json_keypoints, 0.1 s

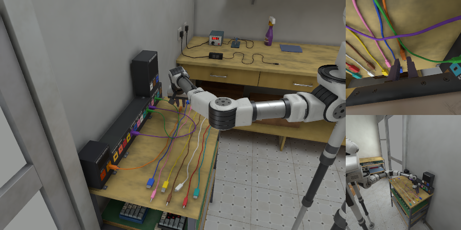R 818 -235 33, 3 -39 -92, 100 9 0, 19. Base. Camera 525 847 721, 25 -79 -56, -96 -29 -2
{"arm": {"points": [814.2, -187.3, 143.1, 798.8, -236.4, 33.0, 837.5, -232.9, 32.9]}, "base": [0.0, 0.0, 0.000]}

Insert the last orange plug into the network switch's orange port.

{"arm": {"points": [813.8, -187.2, 126.3, 799.1, -236.3, 16.1, 837.1, -232.9, 16.1]}, "base": [0.1, 0.0, 0.000]}
